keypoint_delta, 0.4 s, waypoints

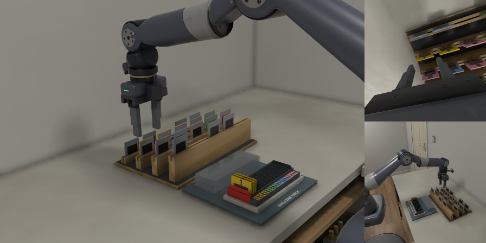R -97 346 950, 1 100 0, 65 0 76, 56. Base. Camera 458, -1 33 94, 100 3 0

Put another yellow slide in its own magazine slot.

R500532500 B500500500
